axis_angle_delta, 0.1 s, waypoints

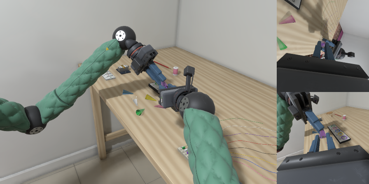R 834 89 139, 32 92 -21, 95 -33 1, 23. L 839 124 155, 24 -77 -59, 7 -59 80, 13. Camera 390 -386 482, 49 72 -49, 82 -57 0

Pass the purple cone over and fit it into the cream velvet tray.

right position: 0.0 0.0 0.0; gripper: 4.1
left position: 0.0 0.1 0.0; rotation: 0.29 -0.95 0.07 0.1; gripper: 0.0
